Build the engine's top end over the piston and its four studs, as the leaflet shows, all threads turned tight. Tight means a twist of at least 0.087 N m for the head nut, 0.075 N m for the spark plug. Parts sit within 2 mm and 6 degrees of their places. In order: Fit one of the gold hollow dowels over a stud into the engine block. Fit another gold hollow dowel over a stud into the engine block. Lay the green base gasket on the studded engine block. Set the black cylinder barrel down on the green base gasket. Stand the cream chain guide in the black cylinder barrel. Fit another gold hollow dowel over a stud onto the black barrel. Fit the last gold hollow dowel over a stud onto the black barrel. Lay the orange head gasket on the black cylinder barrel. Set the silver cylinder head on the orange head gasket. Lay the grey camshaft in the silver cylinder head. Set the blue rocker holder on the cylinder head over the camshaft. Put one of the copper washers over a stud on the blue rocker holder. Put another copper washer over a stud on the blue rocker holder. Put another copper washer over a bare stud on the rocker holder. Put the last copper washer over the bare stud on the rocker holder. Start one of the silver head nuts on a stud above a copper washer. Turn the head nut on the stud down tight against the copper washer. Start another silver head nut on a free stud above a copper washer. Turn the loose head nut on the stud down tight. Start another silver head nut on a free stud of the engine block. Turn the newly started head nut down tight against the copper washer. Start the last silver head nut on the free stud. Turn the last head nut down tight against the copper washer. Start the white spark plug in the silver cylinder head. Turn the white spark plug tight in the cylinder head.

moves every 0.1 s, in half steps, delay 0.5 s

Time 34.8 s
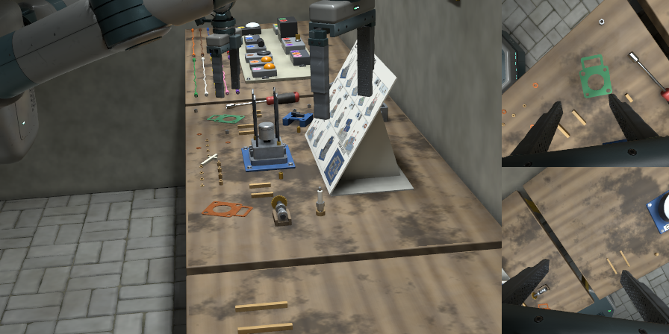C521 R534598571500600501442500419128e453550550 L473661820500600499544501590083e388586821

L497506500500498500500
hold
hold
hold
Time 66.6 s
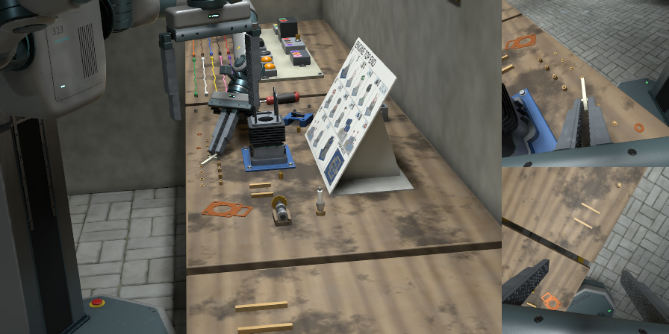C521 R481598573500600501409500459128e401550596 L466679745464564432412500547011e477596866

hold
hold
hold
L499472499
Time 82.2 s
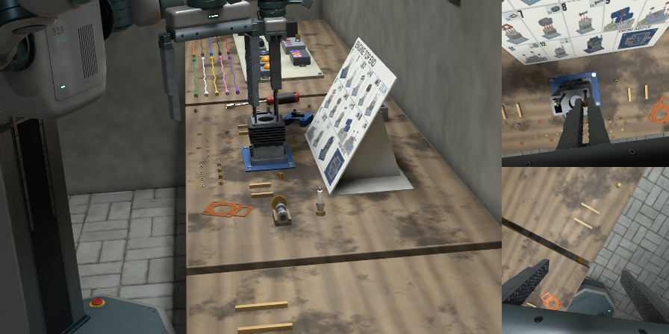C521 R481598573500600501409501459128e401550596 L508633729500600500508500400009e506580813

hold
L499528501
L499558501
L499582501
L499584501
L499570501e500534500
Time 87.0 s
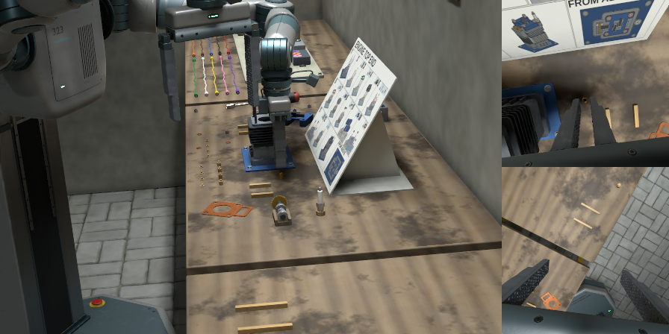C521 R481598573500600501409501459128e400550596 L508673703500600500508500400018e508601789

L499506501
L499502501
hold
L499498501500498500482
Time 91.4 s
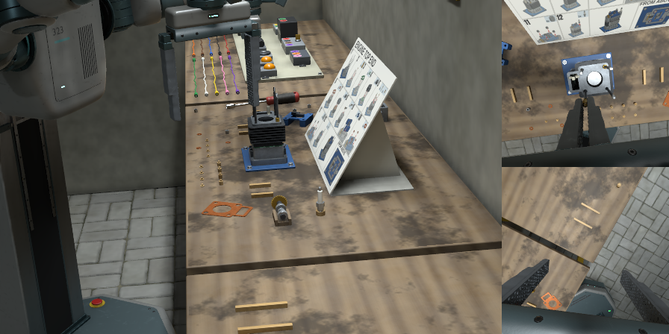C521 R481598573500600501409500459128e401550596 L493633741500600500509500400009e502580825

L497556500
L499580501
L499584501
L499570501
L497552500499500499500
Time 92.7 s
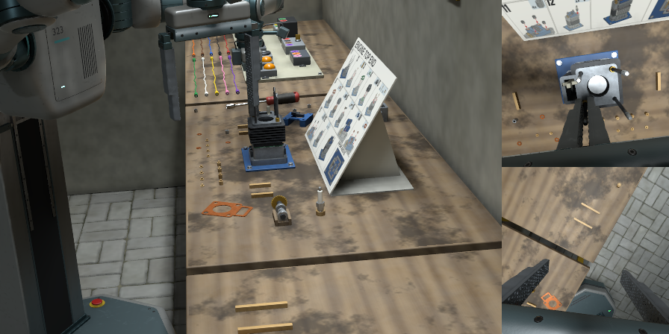C521 R481598573500600501409501459128e401550596 L493652741500600500509500400009e502591826

L499504501
L499500501500500500510
L499500501500500500506
L499494501e501488499
L497468500e503480494
Re507502504 L497438500e503464494
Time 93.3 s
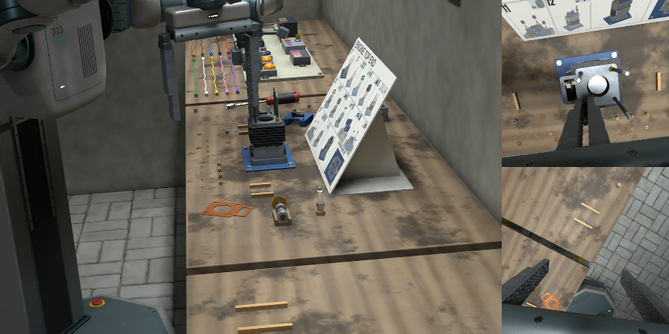C521 R481598573500600501409501459128e401550596 L493653741500600500509500400009e502591826

L497400500e501446493
L497374497
L493366480500504500500
L488376454500508500500
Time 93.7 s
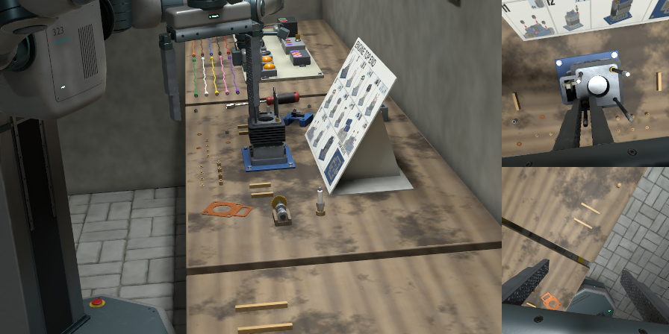C521 R481598573500600501409500459128e401551596 L493653741500600500509500400015e502591826

L480418412501512501500
L473464375501516501500
L469504353501518501500e529492343
L467528346500520500500e521502340
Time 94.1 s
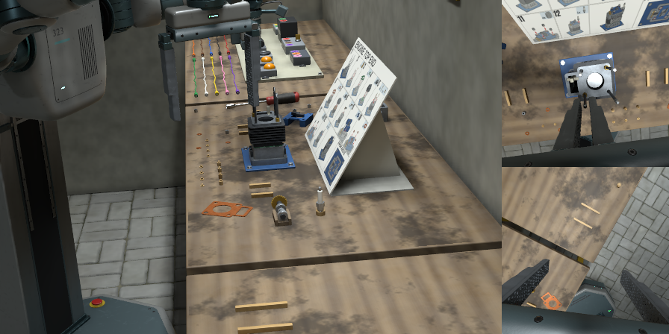C521 R481598573500600501409500459128e401551596 L493640741501600500509499400015e502583825

L467542349499520499500
L468552351499520499540
L468562354499520499540
L469572358497520500540
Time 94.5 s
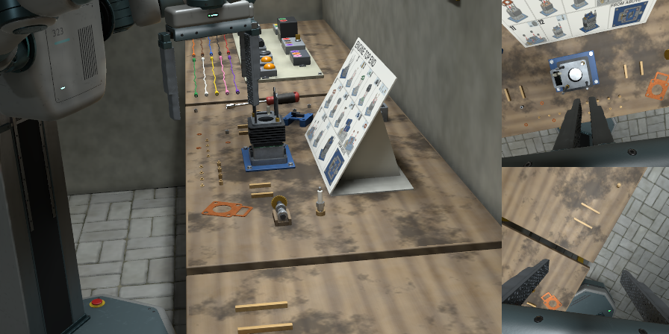C521 R481597573500600501409500459128e401551596 L490624729500600500503500400015e505574811

L471582363497520500533
L474592371497520500500
L476606384497520497500
L478616396497520497500
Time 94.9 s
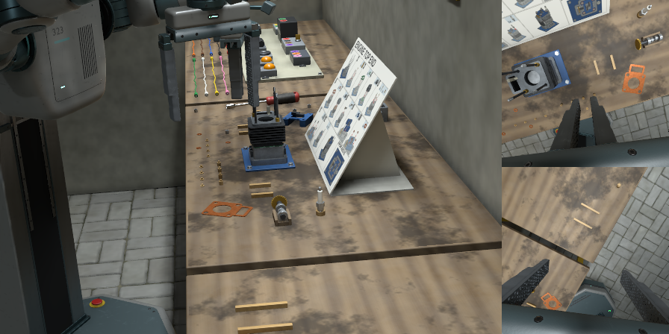C521 R481598573500600501409501459128e401550596 L484631701500600501490501400035e507575784

L483620417497518497500
L489618438497516500500
L494602462497514500500
L496584480497510500500
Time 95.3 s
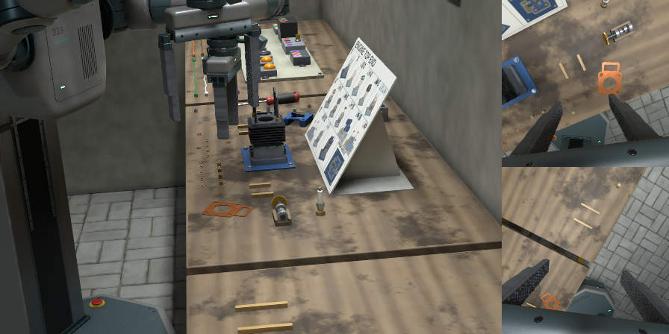C521 R481598573500600501409501459128e401550596 L479644678499600501479501402083e504583761

L498558493499508499500
L499538499
L500518500
hold
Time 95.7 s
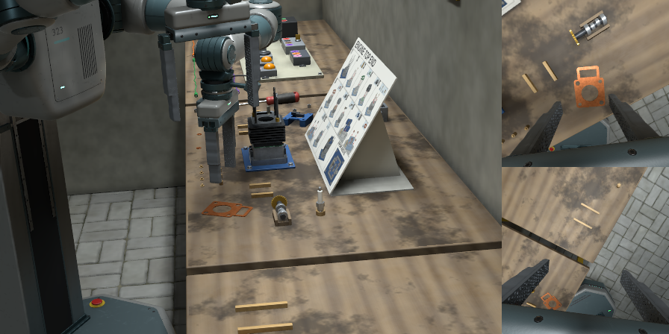C521 R481598573500600501409501459128e401550596 L476664664499600501469501405083e499594746

hold
hold
hold
hold
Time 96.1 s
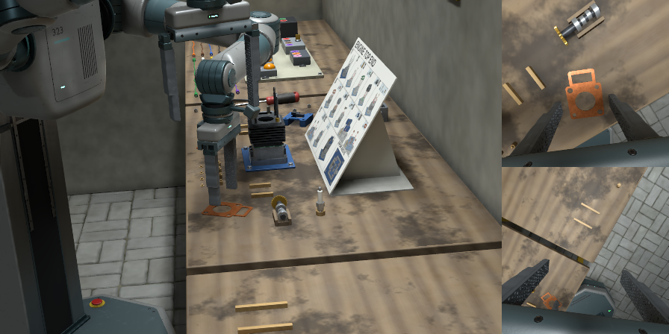C521 R481598573500600501409501459128e401550596 L476674662500600501465500406083e497601744

hold
L499498504
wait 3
L500514503
L502528504
L500536506
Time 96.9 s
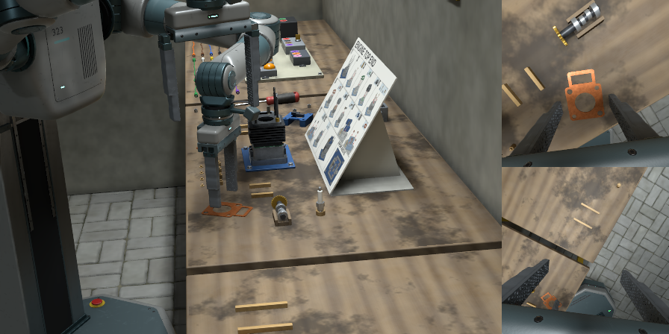C521 R481598573500600501409501459128e401550596 L476675662500600500465500406083e497602744

L499532504
L500522503499500499500
L499514501
L499508501
hold
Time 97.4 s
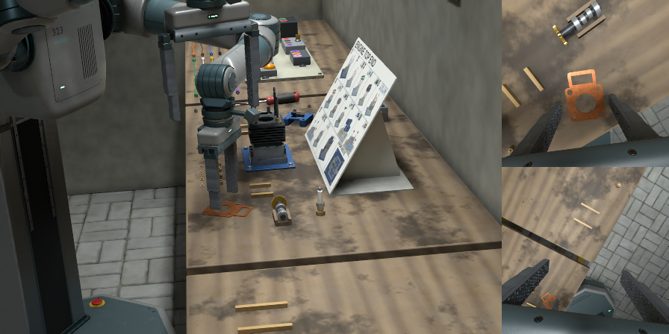C521 R481598573500600501409501459128e401550596 L476677662500600500465500406083e497603744

hold
L499500501500500500485
hold
hold
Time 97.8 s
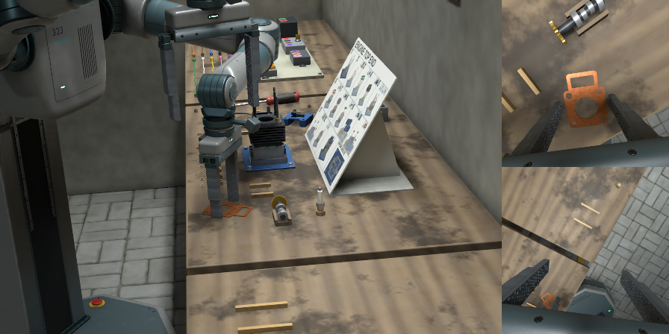C521 R481598573500600501409501459128e401550596 L476681662500600500465500406083e497606744

hold
hold
hold
L499476504500490500500
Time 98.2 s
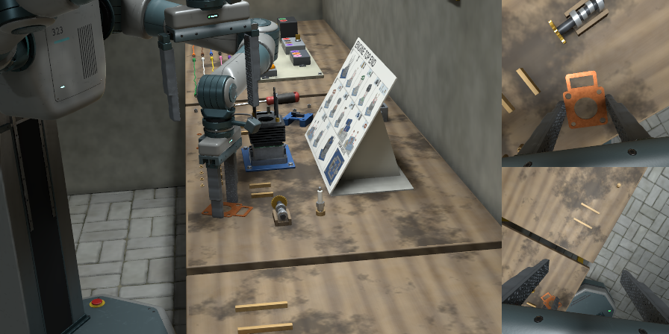C521 R481598573500600501409501459128e401550596 L476682662500600500465500406071e497606744

L499446507500476500500
L502406513500456500500
L505378524500440500500
L510364539500430500500
L515362555500424500500
L521370575500422500500
L524380589500420500500
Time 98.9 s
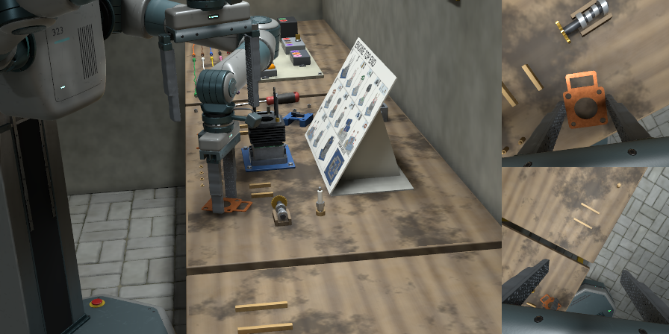C521 R481598573500600501409501459128e401550596 L476677662500600500472500404071e497604744

L529394605501420501500e526434596
L532406616500420503500
L536420627501420501500
L539432633500420500500
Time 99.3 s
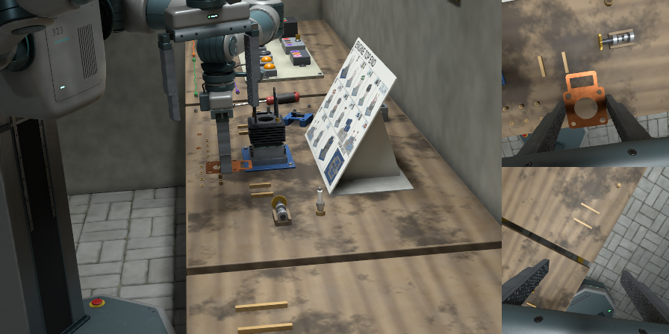C521 R481598573500600501409501459128e401550596 L478655669501600500512500401071e501593749

L539446638501420501500
L541458643501420501500
L541472645501420501500
L541484645501422501500
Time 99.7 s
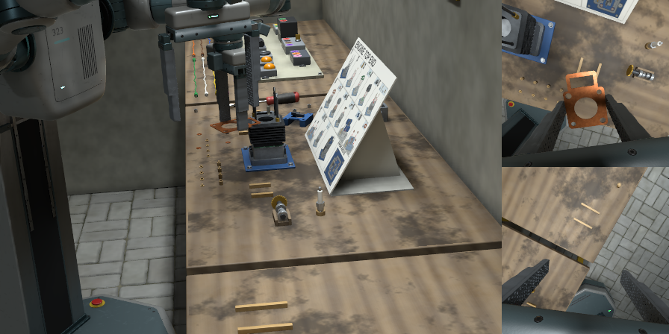C521 R481598573500600501409501459128e401550596 L483640683501600500550499414071e505582765

L539498638501426501500
L536508624501434501500e477504623
L527518598501444499500e479508597
L520524573501456499500
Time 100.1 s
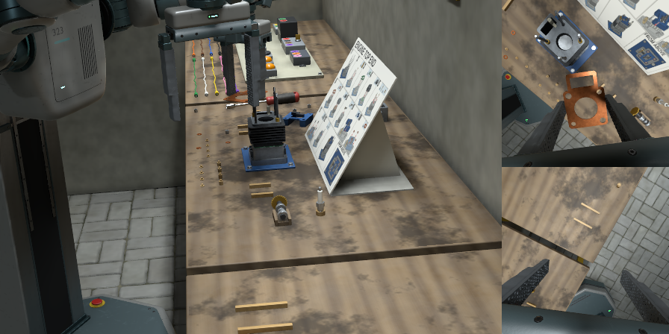C521 R481598573500600501409501459128e401550596 L491629708500600500587500450071e508576787

L511524545501470499500
L505522524500482500500
hold
L500506503500496500500
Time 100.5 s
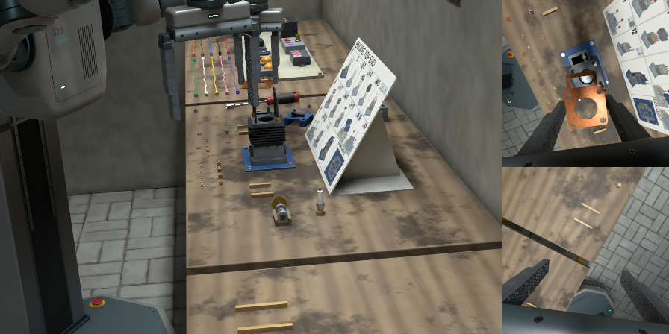C521 R481598573500600501409501459128e401550596 L498629730500600500599500490071e505576811

hold
L497498500
hold
hold
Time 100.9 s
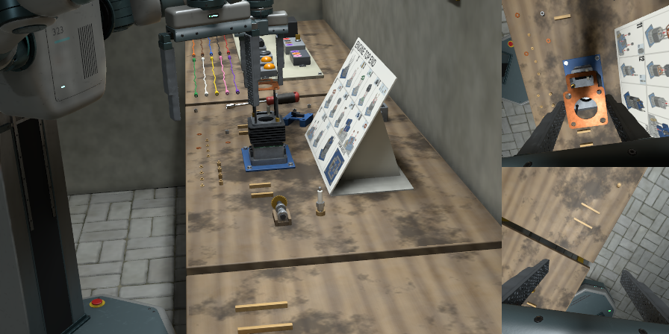C521 R481598573500600501409501459128e401550596 L500633737500600500600500507071e503578821

hold
hold
L497498500
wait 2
L497504500
L497508500
L497512500
L499510501
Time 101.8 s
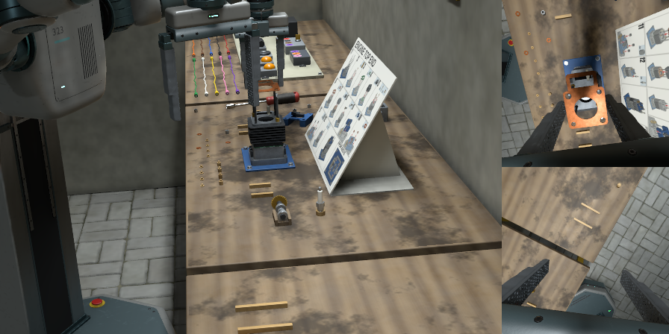C521 R481598573500600501409500459128e401550596 L500634737500600500600500508071e503578821

L499508501
L499506501
L497504500
hold
hold
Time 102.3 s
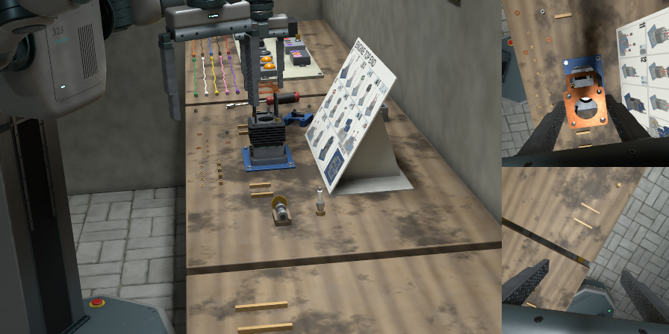C521 R481598573500600501409501459128e401550596 L500635737500600500600500508071e503579821

hold
L499520501
L499544501
L499562501
